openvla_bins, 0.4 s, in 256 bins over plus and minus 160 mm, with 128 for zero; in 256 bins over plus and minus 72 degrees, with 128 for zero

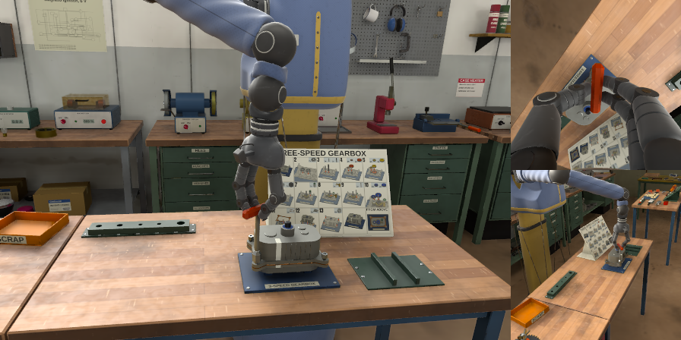R 7 89 875, -7 94 33, -71 -27 64, 12, tips 0 -17 176, 15 18 178, -15 18 178. Base. Camera 552, 2 -95 -31

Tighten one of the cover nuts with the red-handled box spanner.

128 128 128 126 202 152 1 128 128 128 128 128 128 128 128 128 128 128 128
